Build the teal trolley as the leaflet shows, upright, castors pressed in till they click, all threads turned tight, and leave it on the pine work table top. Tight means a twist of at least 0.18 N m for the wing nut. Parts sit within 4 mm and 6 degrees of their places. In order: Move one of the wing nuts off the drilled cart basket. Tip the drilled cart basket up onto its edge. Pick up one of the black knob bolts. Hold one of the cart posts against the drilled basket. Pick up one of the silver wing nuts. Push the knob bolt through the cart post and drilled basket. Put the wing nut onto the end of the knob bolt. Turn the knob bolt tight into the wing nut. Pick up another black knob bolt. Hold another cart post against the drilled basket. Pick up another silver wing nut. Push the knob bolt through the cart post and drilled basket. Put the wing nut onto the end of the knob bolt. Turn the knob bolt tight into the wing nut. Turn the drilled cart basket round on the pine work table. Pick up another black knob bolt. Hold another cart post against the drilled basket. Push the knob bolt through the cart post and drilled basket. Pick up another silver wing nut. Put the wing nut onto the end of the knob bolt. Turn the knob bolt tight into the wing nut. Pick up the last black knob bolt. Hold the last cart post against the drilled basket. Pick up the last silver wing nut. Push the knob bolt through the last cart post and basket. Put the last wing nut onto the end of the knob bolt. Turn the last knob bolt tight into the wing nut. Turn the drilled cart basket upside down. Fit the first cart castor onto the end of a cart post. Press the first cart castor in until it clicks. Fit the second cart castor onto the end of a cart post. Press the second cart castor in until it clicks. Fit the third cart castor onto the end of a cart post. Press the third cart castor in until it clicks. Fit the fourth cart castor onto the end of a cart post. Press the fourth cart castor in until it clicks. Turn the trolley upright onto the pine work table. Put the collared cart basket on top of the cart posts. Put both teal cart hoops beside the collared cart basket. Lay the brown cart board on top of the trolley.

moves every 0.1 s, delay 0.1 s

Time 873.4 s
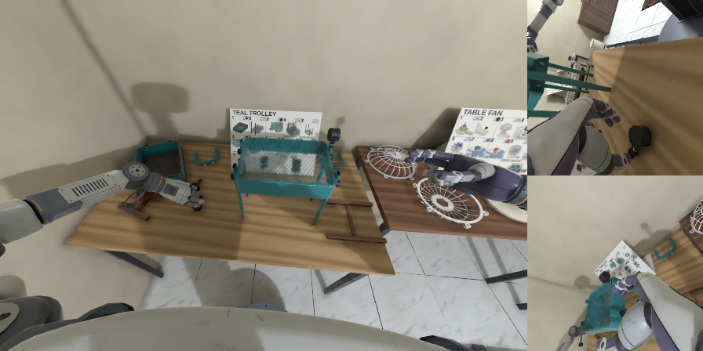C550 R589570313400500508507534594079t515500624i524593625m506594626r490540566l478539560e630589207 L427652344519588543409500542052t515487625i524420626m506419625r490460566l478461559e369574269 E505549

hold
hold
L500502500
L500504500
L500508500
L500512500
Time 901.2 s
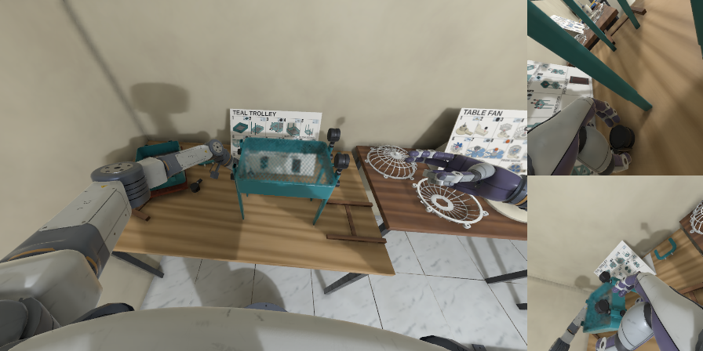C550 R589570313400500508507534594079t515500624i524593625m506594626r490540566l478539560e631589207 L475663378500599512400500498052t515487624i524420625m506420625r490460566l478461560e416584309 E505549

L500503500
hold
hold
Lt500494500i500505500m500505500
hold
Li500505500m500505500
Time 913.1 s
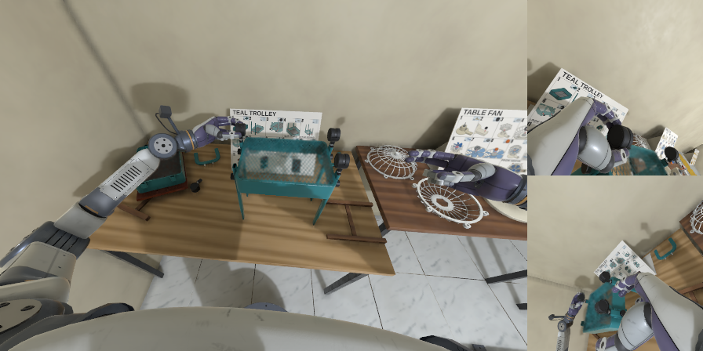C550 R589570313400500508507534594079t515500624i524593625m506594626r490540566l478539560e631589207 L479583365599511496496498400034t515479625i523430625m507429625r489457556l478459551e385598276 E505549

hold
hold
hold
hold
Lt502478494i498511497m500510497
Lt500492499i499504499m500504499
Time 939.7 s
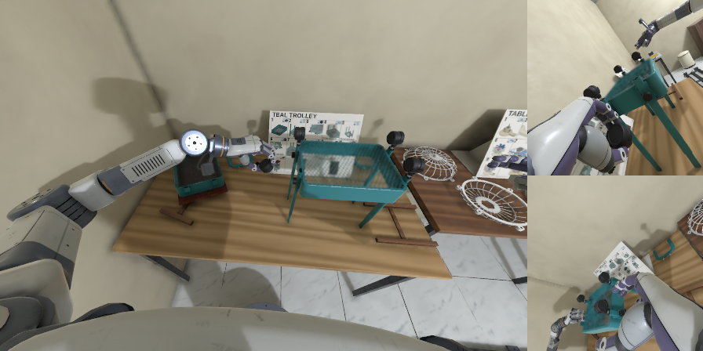C550 R638570309400500508507534594079t515500624i524593625m506594626r490540566l478539560e636579216 L501602345553585508419553475033t515477624i524428625m506430625r490457556l478458551e389585291 E505549

L511482494489493488500
L510483494489493488500
L511483493488493487500
L510484494488494487500
L511484494488494487500
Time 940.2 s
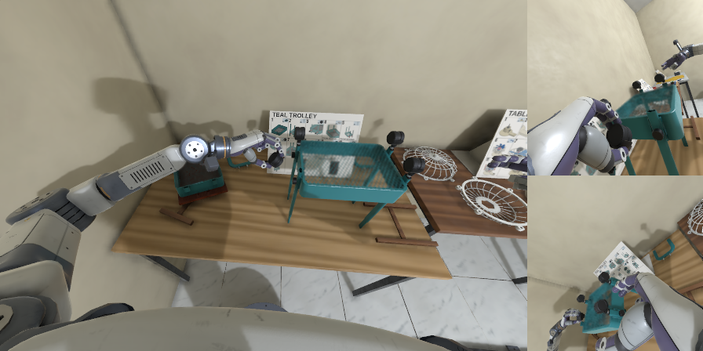C550 R638570309400500508507534594079t515500624i524593625m506594626r490540566l478539560e636579216 L507591341571571500438562453033t515477624i524428625m506430625r490457556l478458551e388586290 E505549

L511484495488494488500e499495503
L510484494488495488500
L510485494487496488500
L511485493487496488500
L510485493487496487500
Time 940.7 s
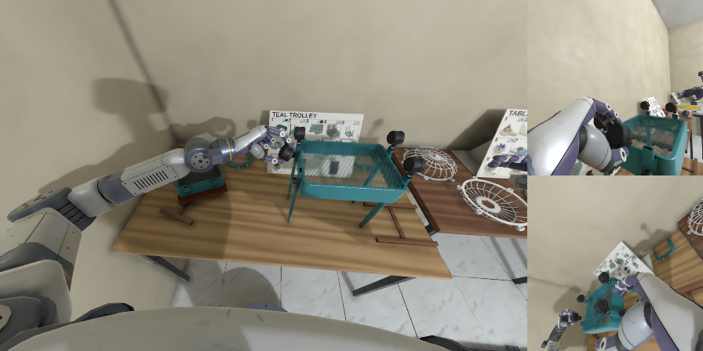C550 R638570309400500508507534594079t515500624i524593625m506594626r490540566l478539560e636579217 L514582338585552494458561433033t515477624i524428625m506430625r490457556l478458551e389587291 E505549

L510485494487496487500
L510486495487496488500
L511485494487496488500
L510486494487496488500
L510487494487497488500i498515496
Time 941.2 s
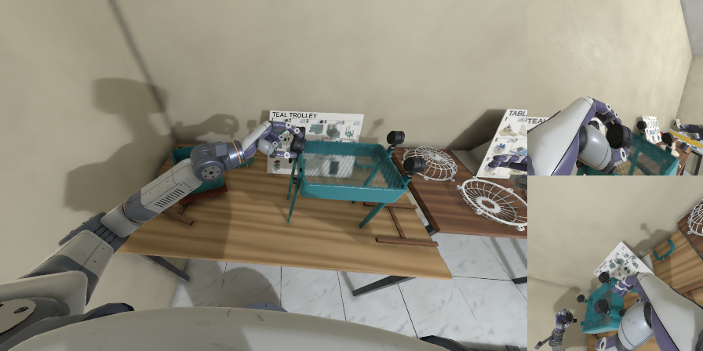C550 R638570309400500508507534594079t515500624i524593625m506594626r490540566l478539560e636579216 L520573334595529490477551417033t515477624i524428625m506430625r490457556l478458551e402607285 E505549

L508494496489498490500
L506501497492498492500
L503509497
L502514498498499498500
L501513500
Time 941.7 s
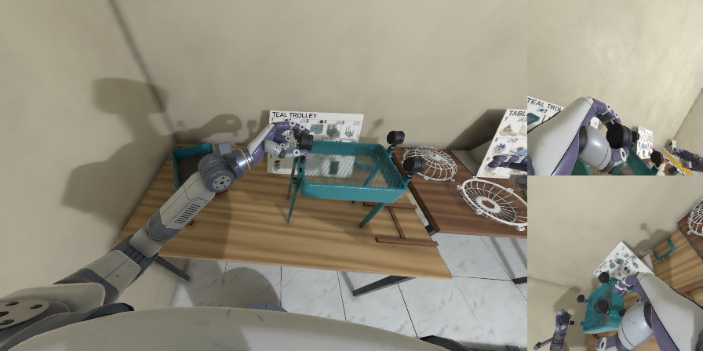C550 R638570309400500508507534594079t515500624i524593625m506594626r490540566l478539560e636579217 L524571332599511491488538408033t515477624i524428625m506430625r490457556l478458551e414621276 E505549

L500508500
L500505500
L500502500
hold
hold
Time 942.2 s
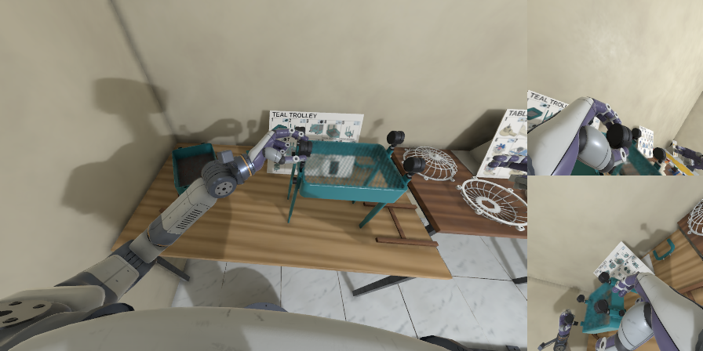C550 R638570309400500508507534594079t515500624i524593625m506594626r490540566l478539560e636579216 L524574332599510491488537408033t515477624i524428625m506430625r490457556l478458551e414622275 E505549

L500500500
L500502500501500500500
L500503500502500499500
L500505500
L500505500502500499500
L500505500502500499500
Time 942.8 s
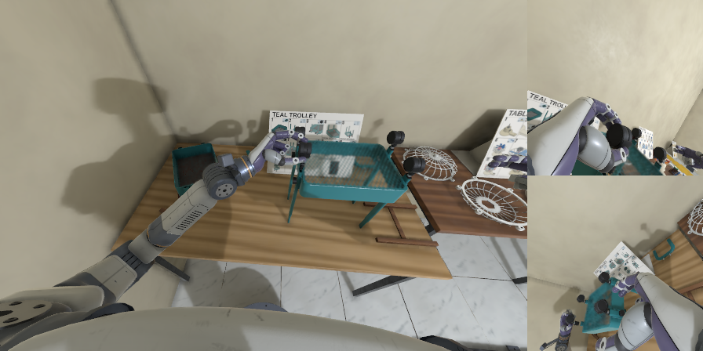C550 R638570309400500508507534594079t515500624i524593625m506594626r490540566l478539560e636579217 L524576332599509492489540409033t515477624i524428625m506430625r490457556l478458551e412621274 E505549

L500503501501500499500
L500503500501500499500
hold
hold
hold
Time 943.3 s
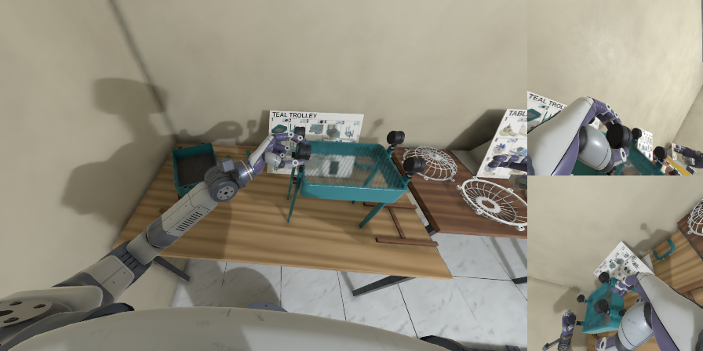C550 R638570309400500508507534594079t515500624i524593625m506594626r490540566l478539560e636579217 L524578332599508492489542410033t515477624i524428625m506430625r490457556l478458551e412621274 E505549

hold
L499500501499500499500
L499501501
L499503500500500499500
L500503500500500499500
L500503500
L500503500
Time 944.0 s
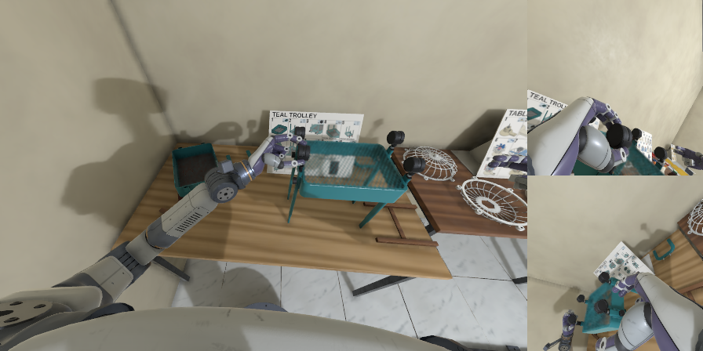C550 R638570309400500508507534594079t515500624i524593625m506594626r490540566l478539560e636579217 L523578332599506492490541409033t515477624i524428625m506430625r490457556l478458551e411621273 E505549

hold
L500501500
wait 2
L500501500
L500502500
L500504500
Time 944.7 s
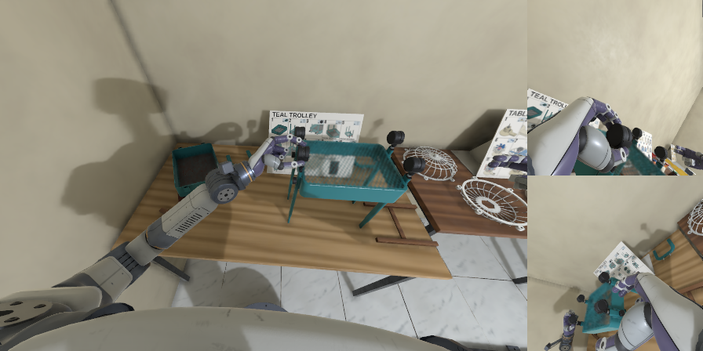C550 R638570309400500508507534594079t515500624i524593625m506594626r490540566l478539560e636579217 L523579332599506492490541409033t515477624i524428625m506430625r490457556l478458551e411621273 E505549

L500506500
L500506500
L500506500
L500505500
L500503500
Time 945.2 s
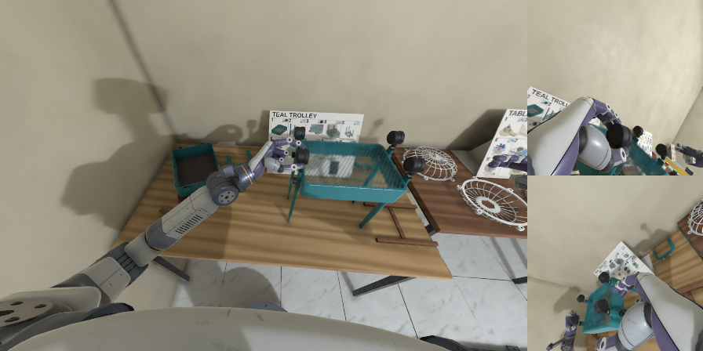C550 R638570309400500508507534594079t515500624i524593625m506594626r490540566l478539560e636579217 L524582332599506492490541409033t515477624i524428625m506430625r490457556l478458551e410621273 E505549

hold
L499501500
hold
hold
hold
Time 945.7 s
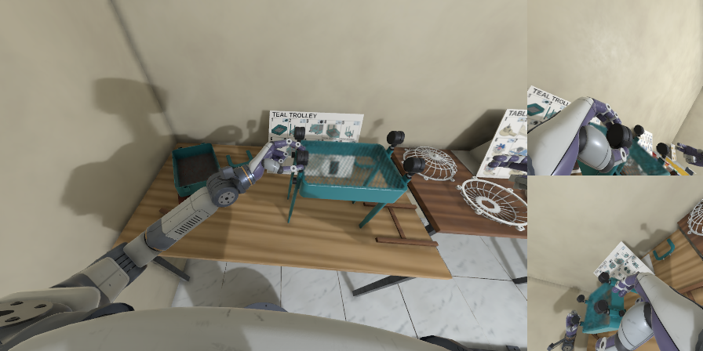C550 R638570309400500508507534594079t515500624i524593625m506594626r490540566l478539560e636579217 L523583332599506492490541409033t516477624i524428625m506430625r490457556l478458551e409620273 E505549

Lt500480495i498512497m501509497
Lt500493499i499504499m500503499
Lt500501500i500499500m500499500
Lt500503500i500497500m499497500
Lt500504500i500495500m500495500
Lt499509499i500491500m500491500r500502504l500501504
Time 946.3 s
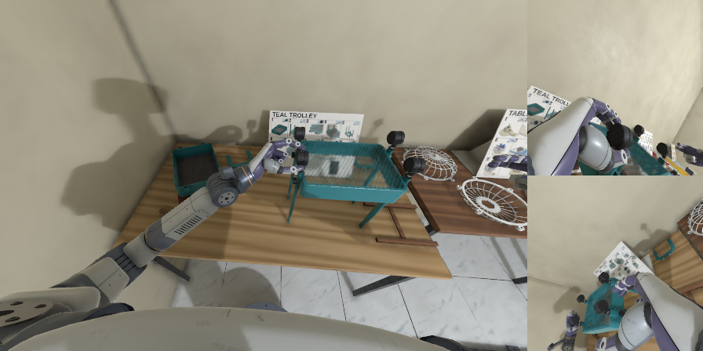C550 R638570309400500508507534594079t515500624i524593625m506594626r490540566l478539560e636579217 L523583332599506492490541409040t516481625i524425625m506427625r490457556l478458551e409620272 E505549

Lt499507499i500495500m500494500r500501503l500501503
Lt500503500i500499500r500502506l501502506
Ll500500503
Li500501500l500500503
L499498500t500499500r500500502l500500502
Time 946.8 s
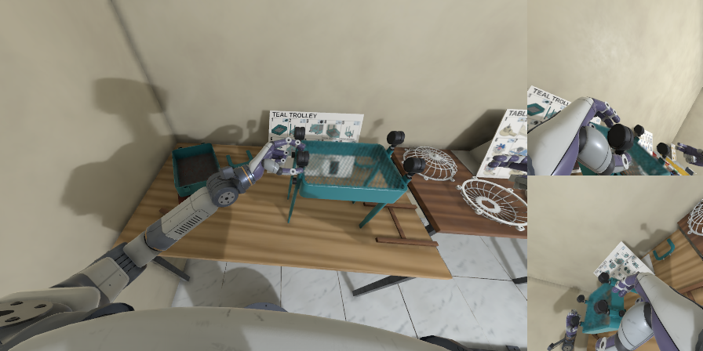C550 R638570309400500508507534594079t515500624i524593625m506594626r490540566l478539560e636579217 L523583332599506492490541409051t515487624i524421625m506421625r490459562l478460556e409620272 E505549

L497495500r500500502
L496490501r500500502
L496484501r500500502l500500501
L497480500r500500502
L498482500
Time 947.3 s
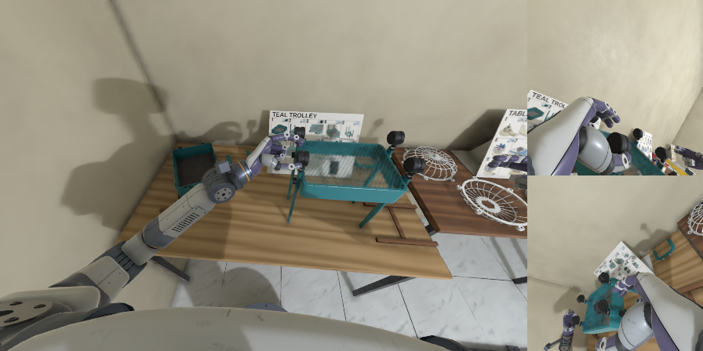C550 R638570309400500508507534594079t515500624i524593625m506594626r490540566l478539560e636579216 L522578332599506492490541409050t515486624i524421625m506421625r490460565l478460558e409620273 E505549

L499486500l501501501
L500493500
L500498500
hold
hold
